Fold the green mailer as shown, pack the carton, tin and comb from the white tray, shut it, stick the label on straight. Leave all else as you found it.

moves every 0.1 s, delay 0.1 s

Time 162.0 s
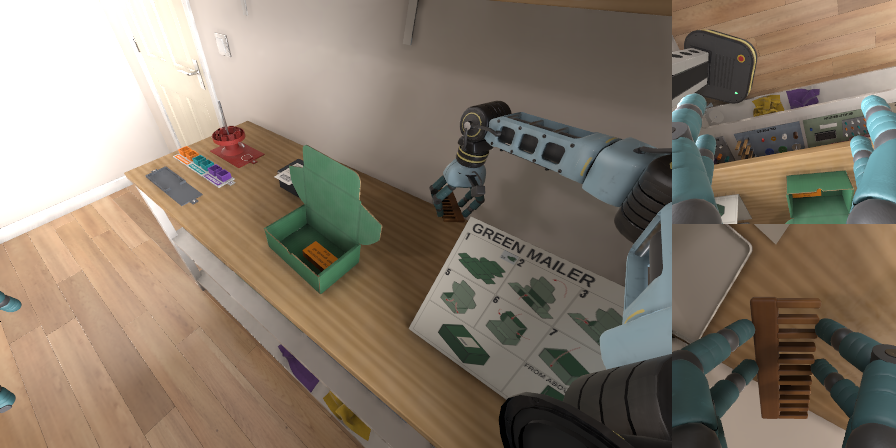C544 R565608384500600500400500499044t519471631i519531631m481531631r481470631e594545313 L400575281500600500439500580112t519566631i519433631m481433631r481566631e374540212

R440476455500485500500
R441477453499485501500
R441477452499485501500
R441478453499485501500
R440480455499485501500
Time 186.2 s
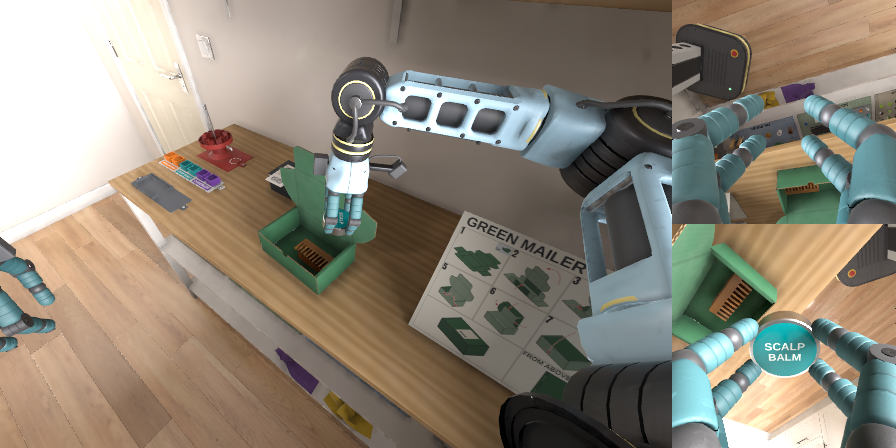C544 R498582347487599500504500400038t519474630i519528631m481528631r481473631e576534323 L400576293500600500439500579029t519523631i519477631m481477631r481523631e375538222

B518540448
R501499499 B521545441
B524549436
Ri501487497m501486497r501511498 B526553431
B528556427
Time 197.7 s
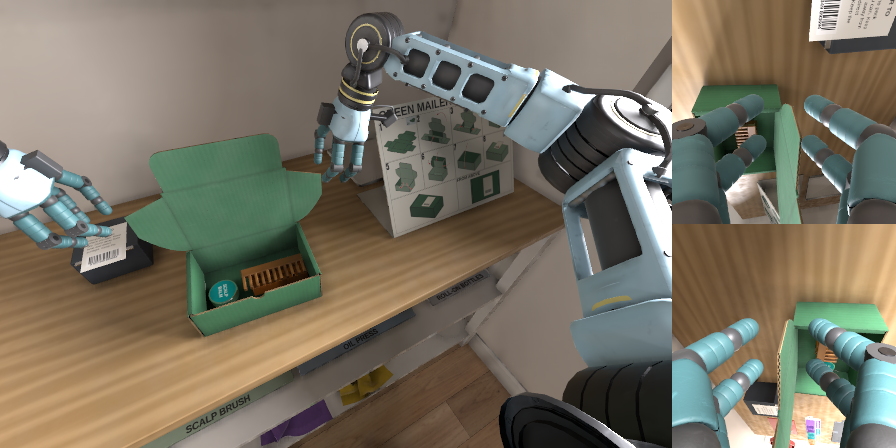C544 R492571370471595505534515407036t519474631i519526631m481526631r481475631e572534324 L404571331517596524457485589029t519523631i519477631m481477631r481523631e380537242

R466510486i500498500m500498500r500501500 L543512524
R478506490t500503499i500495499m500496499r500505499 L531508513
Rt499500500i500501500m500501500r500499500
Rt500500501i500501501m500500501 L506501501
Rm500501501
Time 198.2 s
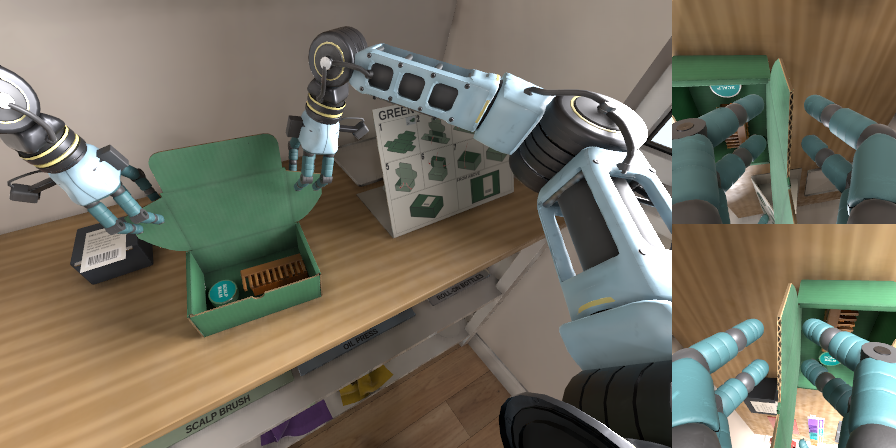C544 R481574366470595506534516407029t519477630i519522630m481522630r481479631e563535326 L417574340517595525458484589029t519523631i519477631m481477631r481523631e386538253

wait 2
Rt500506500i500494500m500495500r500504501 Lt500495500i500504500m500504500r500495500
hold
Rt500506499i500494499m500495500r500504500 Lt500495500i500504500m500504500r500495500
Rt500506500i500494500m500495500r500506500 Lt500495500i500504500m500504500r500495500
Rt500506500i500494500m500495500r500506500 Lt500495500i500504500m500504500r500495500
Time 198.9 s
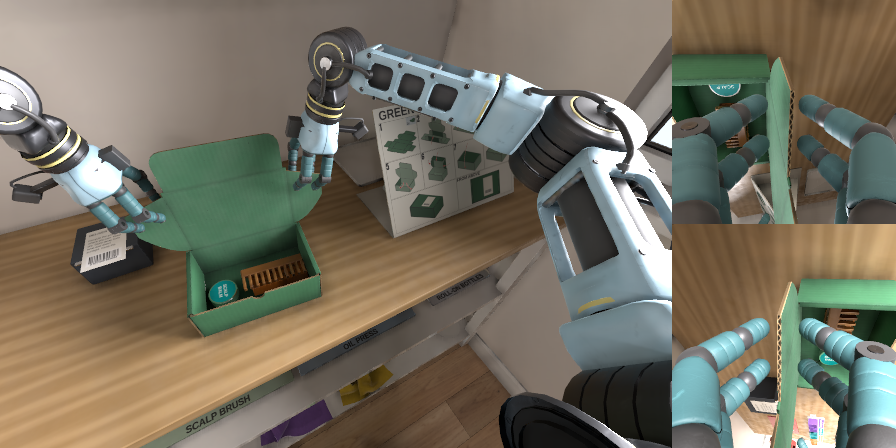C544 R481574366470595506534516407020t519482631i519518631m481519631r481481631e563535326 L417574340517595526458484589021t519518631i519481631m481481631r481519631e386538253

Rm500495500 Lt500495500i500504500m500504500r500495500
Rt500506500i500495500m500495500r500506500 Lt500495500i500504500m500504500r500495500
Rt500506500i500494500m500495500r500506500 Lt500495500i500504500m500504500r500495500
Rt500506500m500495500r500506500 Lt500495500i500504500m500504500r500495500
Rt500505500i500494500m500495500r500506500 Lt500495500i500504500m500504500r500495500
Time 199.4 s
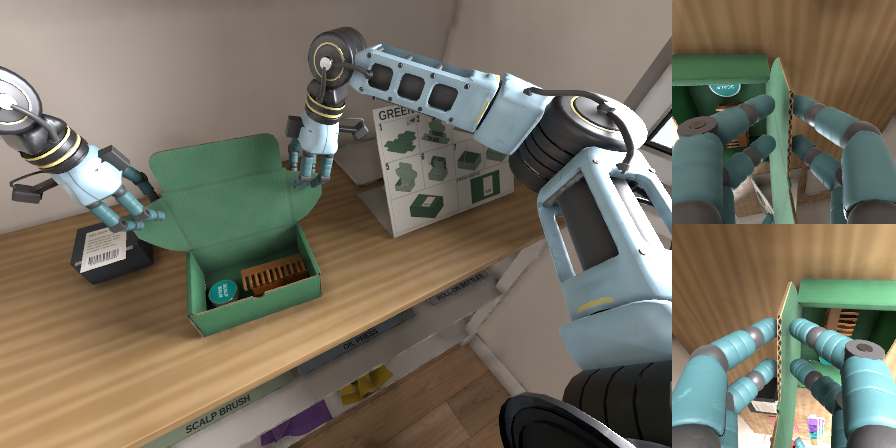C544 R481574366470595506534516407004t519491631i519511631m481512631r481489631e563535326 L417574340517595526458484589008t519511631i519486631m481486631r481512631e386538253

Rt500501500i500499500m500495500r500506500 Lt500495500i500504500m500504500r500495500
Rt500503499i500496499m500498499r500502499 Lt500499500i500504500m500504500r500495500
Rt500506497i500491496m500493497r500506497 Lt500499499i500501500m500501500r500498499
Rt500510495i500486493m500489494r500511494 Lt500495498i500506498m500505498r500494497
Ri500485492m500487493r500513493 Lt500492496i500510495m500509495r500489494
Ri500486493r500512494 Lt500491496i500512494m500512495r500487494
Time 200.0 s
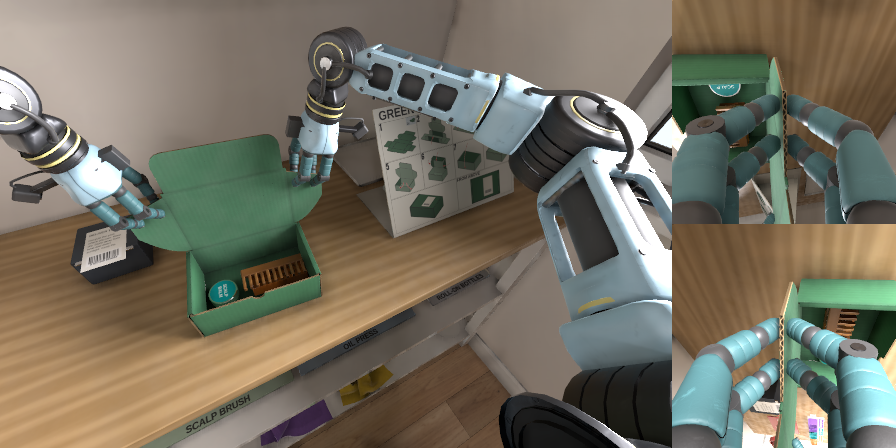C544 R481574366470595506534516407000t519494631i519508631m481508631r481493631e563535326 L417574340517595526458484589000t519506631i519490631m481490631r481506631e386538253

R501499497497504499500m500488494 L501499498497496499500i500512494m500511495r500488494
R502499495492512497500 L502499496492489496500
R503499492485521497500 L504499494487481492500
R503499490479527497500 L506499492483474488500r500489495
R502500488475531499500 L507499490481469483500
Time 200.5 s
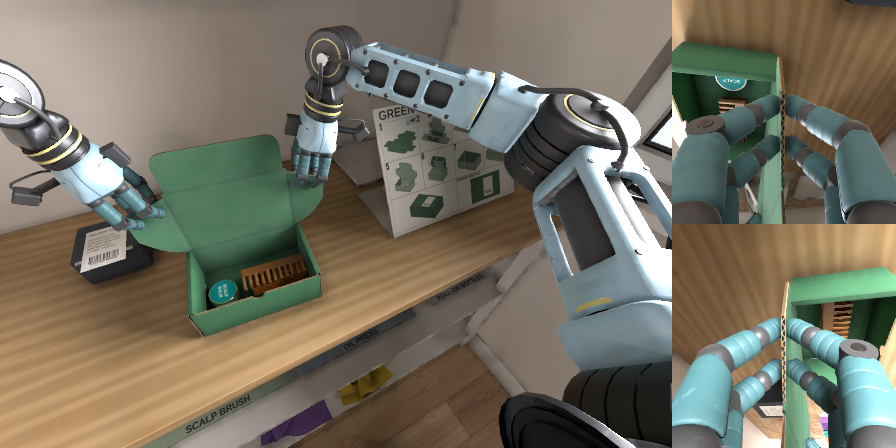C544 R481574365473596500519505402000t519494631i519508631m481508631r481494631e562534326 L418575338520596519445495583000t519505631i519491630m481491630r481505630e387537255

R501500487473534502500 L508500490481466480500
R500500486473535506500 L510500490484465477500
R499501486474536510500 L511501491487464475500m500513494r500491496e490510489
R498501486476537513500e527511496 L512501491492463475500
R496502485479538516500e537513492 L513501492496462475500
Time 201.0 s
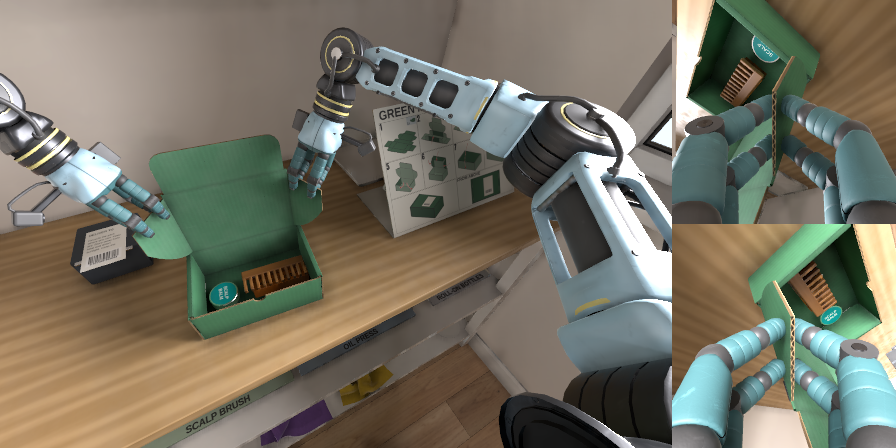C544 R482574360462590479473468409000t519495630i519509631m481509631r481494630e563537326 L421575335542590512417533545000t519504630i519490631m481490631r481505630e387540254

R495502485482539518500 L514501492499461474500
R494502485484539521500 L515502494503461474500
R493502487488539520500 L515502496505461477500t500495498r500490495
R492502488493539518500t499506498i500483492m500486493r500510496 L515502497507461482500
R494505485502532516500 L515504493512468489500
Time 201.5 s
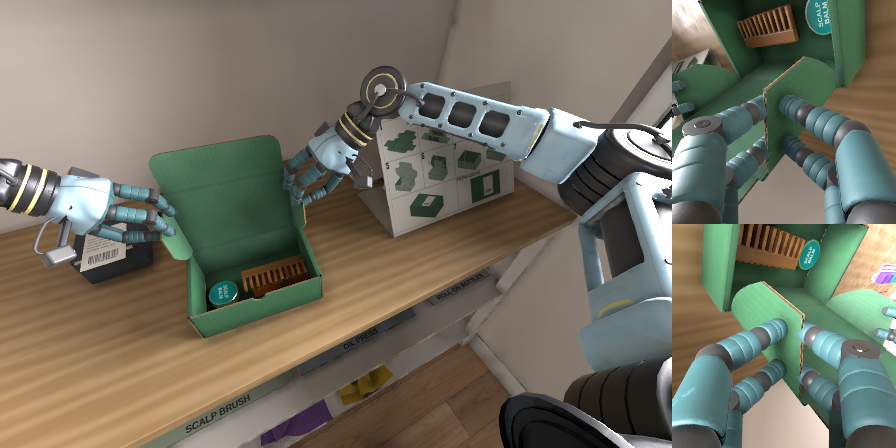C544 R479575355432573491442440446000t519495630i519512633m481512632r481494630e580542322 L426575334554573542420560497001t519504630i519487632m481488632r481505630e378545239

R500510478513519517500 L515509483521481497500
R507516471525505517500i500480490m500481491r500509496 L515516473530495505500i500517492r500492497
R512523466534495516500 L514523467536505511500
R513527467537491515500 L513527467537510515500
R512529471536489513500r500507497 L511529471534510516500t500495499i500518491m500519491
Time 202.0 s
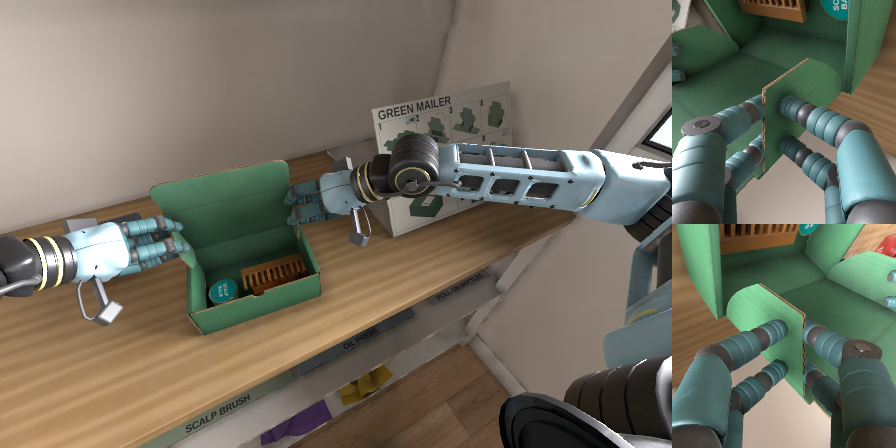C544 R480580347420555524444443440003t519495630i519514633m481515633r481495630e596545313 L431580327540554574418557503003t518504629i519485632m481485633r481504630e373548221

R510529475533489511500 L510529475531510515500
R507524479527491508500 L509525481525509512500
R504518484519494506500e509526484 L508519486518507508500
R500513487513495505500t500506498i500478489m500479490e505529487 L509514490513506505500
R498511490510495505500e502534487 L509512493510505504500t500495499i500519491m500519491r500493498
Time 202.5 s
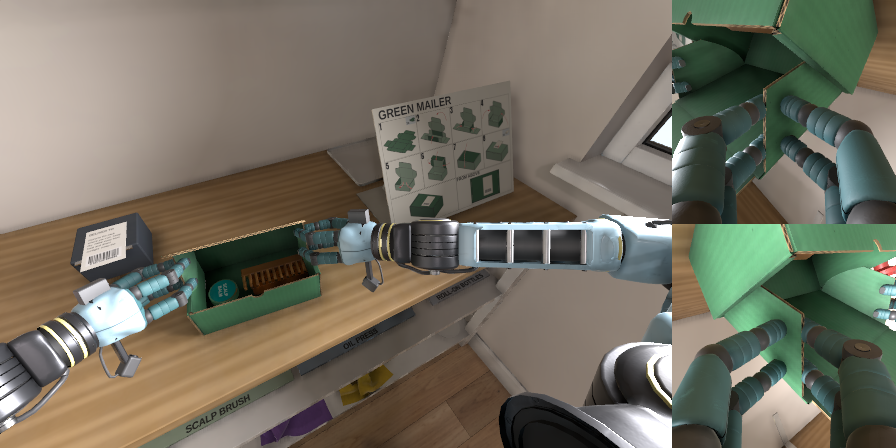C544 R484590339412533534455468416003t518494630i519514633m481514633r481494630e605555302 L433590319539533586410533528003t518505630i519486632m481485632r481505630e374556207

R499510493509496505500e502538483 L507511495509503503500
R499510494509497505500t500507498r500509498e500538482 L506511496509503503500
R500511496509498505500t500511496i500482492m500483493r500514495e500535481 L504512496509503503500t500491496i500516493m500515493r500487494
R500509497e499525486 L502510497507503503500
hold
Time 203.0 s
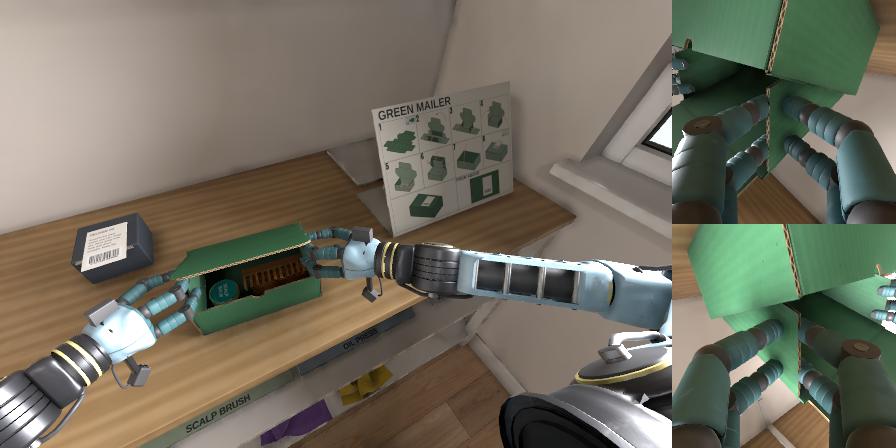C544 R485594338410524537458477412004t518492631i519512633m481512633r481492630e607569295 L434594317539524589409524533004t518507631i519487632m481487632r481507630e378568201

L502503499502502501500
hold
L502501499
R499500499
hold
R499499499t500506498i500489496m500490496r500507498 L502500500t500495498i500509496m500509496r500493497
R498497500498498499500t500501500i500499500m500499500r500501500 L502498500498502499500t500499500i500501500m500501500r500499500e497495504
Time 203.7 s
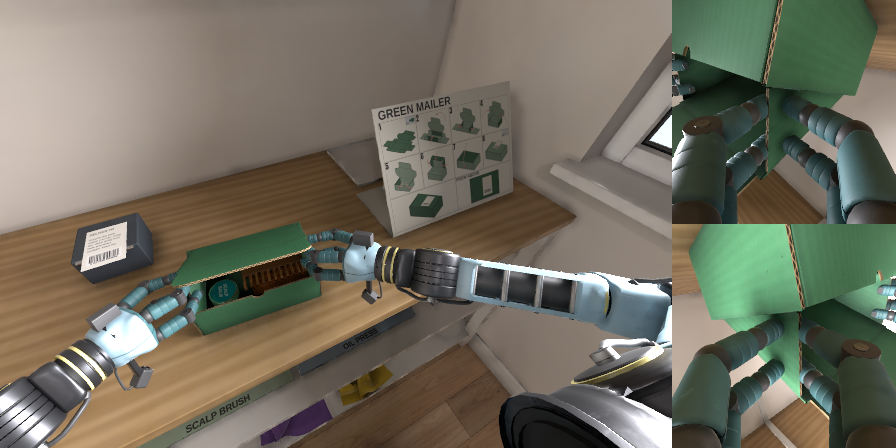C544 R485595338410522537458478412004t518493631i519513633m481513633r481493630e606573293 L434595317538522590408522533004t518507631i519486632m481486632r481507630e379572200

R498494501495498498500t500498500i500502500m500502500r500498500 L501495501495502498500t500502500i500498500m500498500r500502500e495490507
R498491502492498497500t500496500i500504500m500504500r500496500 L500492503492502496500t500504500i500496500m500496500r500504500
R498488503489499496500t500490500i500508498m500508499r500491500 L499488503490502496500t500512500i500492499m500491499r500509500
R499483504486499495500t500476499i500518497m500517498r500477500 L498483503487501495500t500526499i500481498m500481498r500524500
R501481500487496494500t500463497i500526497m500526498r500461498 L500481498487504496500t501531499m500483499r500531500
